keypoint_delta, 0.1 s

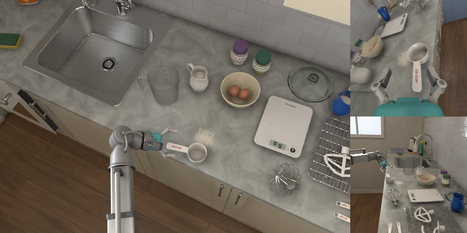R -62 1049 416, 89 45 7, -15 44 -88, 70. Camera 1139, -6 89 44, 100 6 0

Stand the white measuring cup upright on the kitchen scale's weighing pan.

R499518500501497500502498500
